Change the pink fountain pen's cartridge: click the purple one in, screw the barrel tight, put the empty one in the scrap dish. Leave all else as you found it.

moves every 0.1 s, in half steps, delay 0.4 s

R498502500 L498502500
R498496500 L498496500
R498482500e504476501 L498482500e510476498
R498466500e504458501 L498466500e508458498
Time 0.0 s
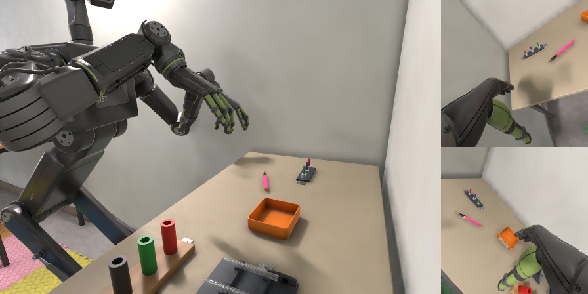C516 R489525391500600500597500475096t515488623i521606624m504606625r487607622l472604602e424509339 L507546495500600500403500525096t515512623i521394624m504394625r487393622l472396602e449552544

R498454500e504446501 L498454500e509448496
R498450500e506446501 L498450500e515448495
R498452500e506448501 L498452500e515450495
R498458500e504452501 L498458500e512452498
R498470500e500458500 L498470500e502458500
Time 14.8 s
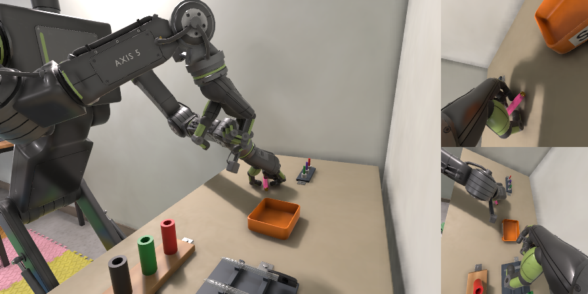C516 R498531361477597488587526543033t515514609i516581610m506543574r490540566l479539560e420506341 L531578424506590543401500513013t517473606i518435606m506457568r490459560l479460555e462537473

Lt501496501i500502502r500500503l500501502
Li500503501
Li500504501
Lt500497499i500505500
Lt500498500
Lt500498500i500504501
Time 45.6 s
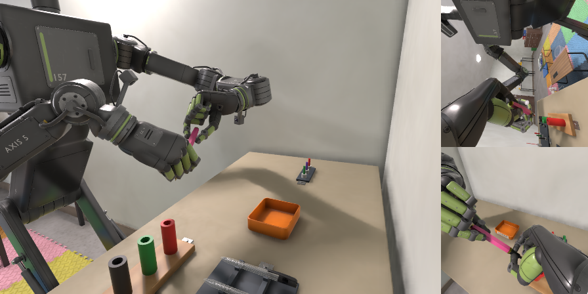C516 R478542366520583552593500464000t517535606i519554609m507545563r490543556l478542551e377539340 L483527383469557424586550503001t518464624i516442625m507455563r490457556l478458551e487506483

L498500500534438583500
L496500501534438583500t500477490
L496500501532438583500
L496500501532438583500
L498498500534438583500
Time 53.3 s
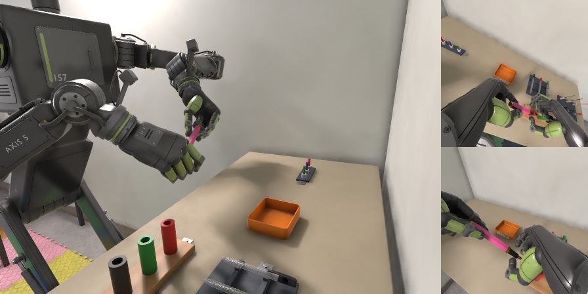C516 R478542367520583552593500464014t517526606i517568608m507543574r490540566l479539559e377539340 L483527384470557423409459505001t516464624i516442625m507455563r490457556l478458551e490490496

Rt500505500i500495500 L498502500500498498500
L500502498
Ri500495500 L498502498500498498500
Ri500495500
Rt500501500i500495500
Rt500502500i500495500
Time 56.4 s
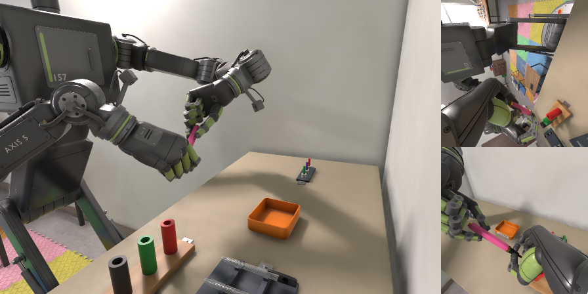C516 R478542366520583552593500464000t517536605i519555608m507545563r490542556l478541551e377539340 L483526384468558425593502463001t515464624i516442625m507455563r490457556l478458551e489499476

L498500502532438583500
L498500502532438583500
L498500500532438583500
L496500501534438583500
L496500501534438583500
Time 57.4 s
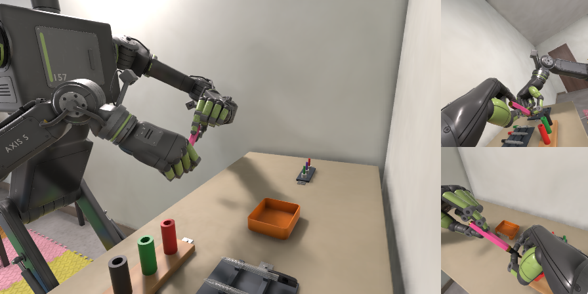C516 R478542367520583552593500464000t518536605i519555608m507545563r490543556l478541551e377539340 L484527384468554422474574562001t515464624i516442625m507455563r490457556l478458551e478512509

L498502502536438584500
L498502500536440582500e531486434
L496502501536440582500
L498502500536438584500e529482416
L498502500536438584500t505478492
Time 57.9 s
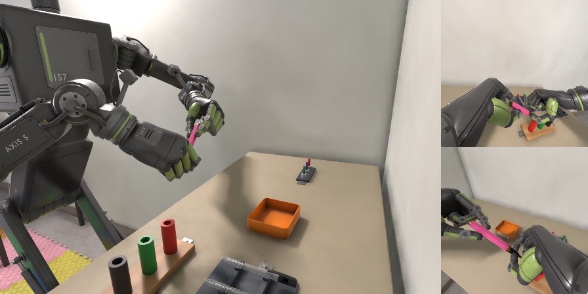C516 R478542367520583552593500464000t518536605i519555608m507545563r490543556l478541551e377539340 L484527384471554421408506538001t514464624i516442625m507455563r490457556l478458551e480511506

L500500500534440585500
L500500500534442581500e513482426
L498500500529450569500
L498500500521464551500t505477490
L498502500510482529500
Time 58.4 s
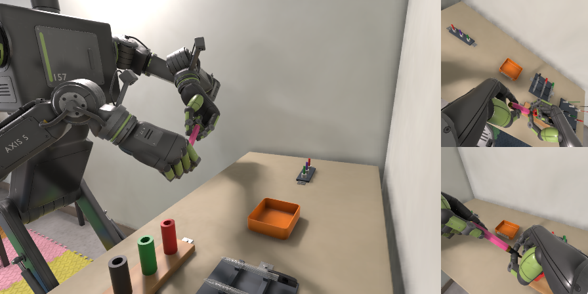C516 R478542366520583552593500464000t518536605i519555608m507545563r490543556l478541551e377539340 L483527384473557422423438482001t514465624i516442625m507455563r490457556l478458551e485509489

L498502500504494509500
hold
Rt503515492i504483488
hold
hold
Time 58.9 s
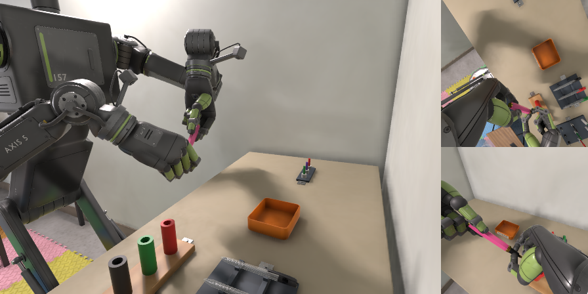C516 R478542366520583552593500464000t517536605i519555608m507545563r490543556l478541551e377539340 L483526384471558424479419446001t514465624i516442625m507455563r490457556l478458551e486508476

hold
R501502504
hold
hold
hold
Rt501508496i502491494 Lt506477491
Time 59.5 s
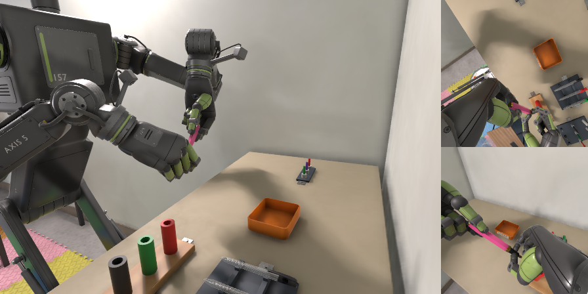C516 R478542366520583552593500464000t518536605i519555608m507545563r490543556l478541551e377539340 L483526384472558424479419446001t515465624i516442625m507455563r490457556l478458551e486508476

Rt501500500i500499500
Rt500498500i500502500
Rt500496501i499504500
Rt499489500i498512499m500499503r500499502l500499501
Rt499484500i498517498m500499506r500497503l501497503
R498502500t500491500i499512499r500498506l501498505 Lt501477491
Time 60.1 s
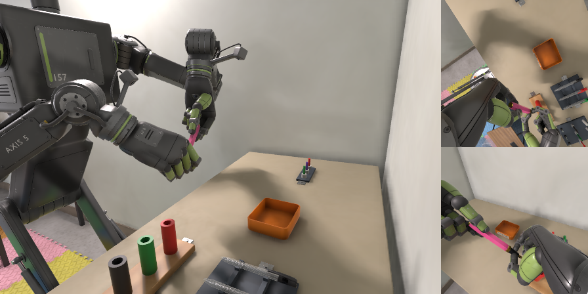C516 R478542367520583552593500464001t517535606i518556609m507545563r490543556l478541551e377539340 L483526384472558424478419446002t517465624i516443625m507455563r490457556l478458551e486508476

Rt500498500i500504500m500500506r500499504l500499503 L500500502
Rm499500506l500500502
Rr500500502l500501503
L498502502496506491500
Rm500500501r500500502l501500503 L498502502491518475500
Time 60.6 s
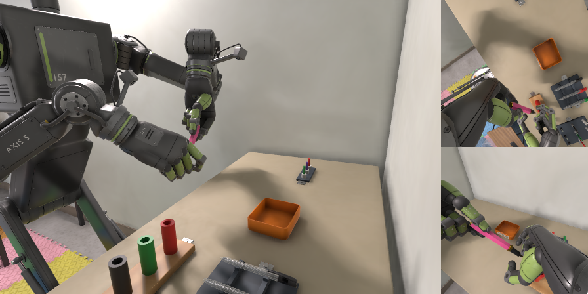C516 R478542367520583552593500464022t517521606i517572607m507543569r490541561l479539555e377539340 L483526384471558424479419446002t518465624i516443625m507455563r490457556l478458551e486508476

Rr500500502 L498502502483532457500
Rr500500502 L498502500475546438500
Rr500500502l500500501 L498502502467554423500e497500562
Rr500500502 L498504502466558417500
L498502502466560417500
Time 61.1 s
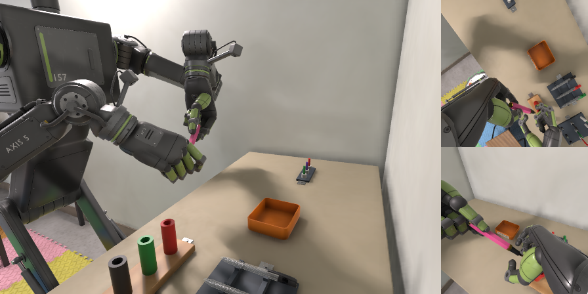C516 R478542367520583552593500464020t517523606i517571608m506543574r490540564l479539559e377539340 L483526384472558424458421455002t517465624i516443625m507455563r490457556l478458551e486508480

L498502500466562415500e480504580
L500502500466562415500
L500502500466560415500
L500502500464560418500t500477491
L500502500464562416500
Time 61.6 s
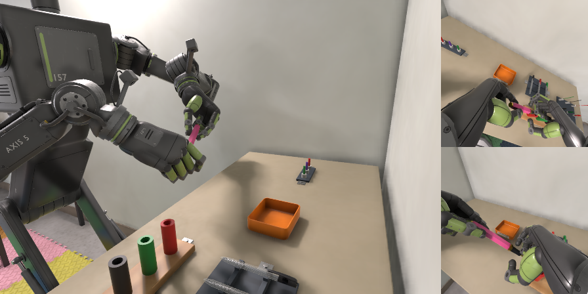C516 R478542367520583552593500464020t517523606i517571608m506543574r490540566l479539560e377539340 L484527384472556422405471514002t517465624i516443625m507455563r490457556l478458551e482510499

L500502502464562416500
L500504502464562418500
L498504500466562417500e509504476
L498502498466562417500
L496504499466562417500
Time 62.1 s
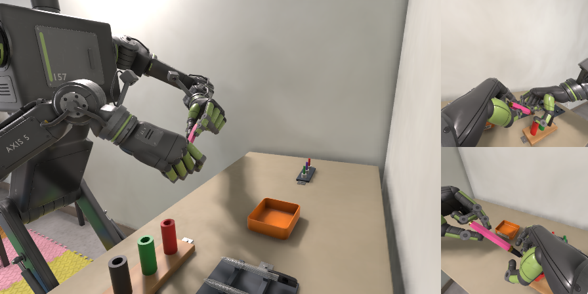C516 R478542367520583552593500464020t517523606i517571608m506543574r490540566l479539560e377539340 L484527384470555422438551560002t516465624i516443625m507455563r490457556l478458551e478511511

L496500499464562418500
L496500499466564417500
L496498501466564417500
L496498501466564417500
L496500499466562417500
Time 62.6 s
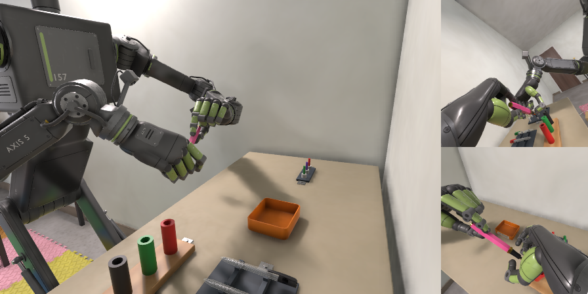C516 R478542367520583552593500464020t517523606i517571608m506543574r490540566l479539560e377539340 L484527383469555423529583547001t516465624i516443625m507455563r490457556l478458551e481513499

L496500499466562417500
L494500501468562415500
L496498501468562415500
L496500501466562415500
L496502501466562417500
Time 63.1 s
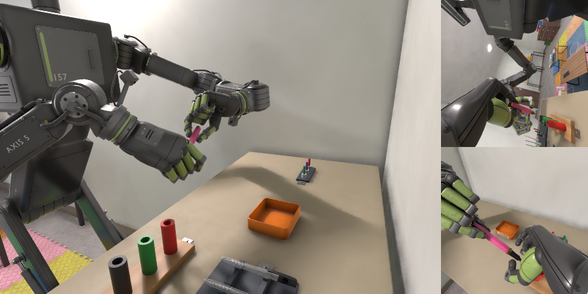C516 R478542367520583552593500464020t517523606i517571608m506543574r490540566l479539560e377539340 L484527383468556424592537488001t516465624i516443625m507455563r490457556l478458551e487505479

L498502500468562417500e512450498
L498502500468562415500
L498502502466562417500
L498502502466562417500
L498502502466560417500
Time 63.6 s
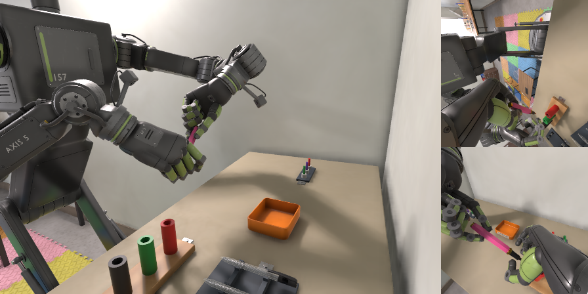C516 R478542367520583552593500464020t517523606i517571608m506543574r490540566l479539560e377539340 L483527383469558424573463442002t516465624i516443625m507455563r490457556l478458551e490495473

L498504502468560417500
L500502500466560417500
L502502500466560417500
L500502502466560415500
L500502502470554425500e494504550
